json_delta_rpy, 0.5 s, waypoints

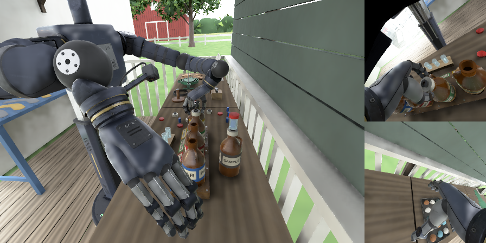R 631 -441 347, 0 0 -100, 95 -30 0, 96, tips 15 -26 115, 21 120 115, 4 120 116, -13 121 113, -28 116 93. L 504 100 231, -1 0 -100, 91 42 -1, 49, tips 15 -15 124, 24 -79 125, 6 -79 126, -10 -40 64, -22 -40 56. Base. Camera 753 -597 583, -37 80 -48, 92 39 -6

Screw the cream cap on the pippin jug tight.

{"right": {"position": {"x": -0.2, "y": 0.2, "z": 0.2}, "thumb": {"thumb_x": 0.0, "thumb_y": -0.2, "thumb_z": -0.1}, "index": {"index_x": -0.1, "index_y": 0.0, "index_z": 0.0}, "middle": {"middle_x": 0.0, "middle_y": 0.0, "middle_z": -0.1}, "ring": {"ring_x": 0.0, "ring_y": 0.2, "ring_z": -0.1}, "little": {"little_x": -0.2, "little_y": 1.4, "little_z": -0.8}}, "left": {"position": {"x": -0.9, "y": 0.7, "z": -0.1}, "rotation": {"roll": 0.3, "pitch": -0.1, "yaw": 45.7}, "thumb": {"thumb_x": 0.2, "thumb_y": 0.2, "thumb_z": 0.0}, "index": {"index_x": -0.5, "index_y": -0.6, "index_z": 0.0}, "middle": {"middle_x": 0.0, "middle_y": -0.6, "middle_z": 0.0}, "ring": {"ring_x": 0.0, "ring_y": 0.0, "ring_z": 1.7}, "little": {"little_x": 0.0, "little_y": -0.1, "little_z": 2.7}}}
